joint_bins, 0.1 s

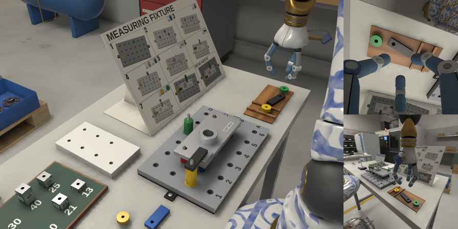R joints 75 31 15 84 -8 68 -136, 281 -456 109, 0 2 -100, 22 97 2, 39, tips 0 -27 146, 24 13 147, -24 13 146. Torso joints 472. Base. Camera 85 442 593, 45 -67 -60, -83 -55 -1

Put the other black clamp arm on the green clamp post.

128 132 127 127 128 125 130 69 128 128 128 128 128 128 128 128 128 128 128 128 128
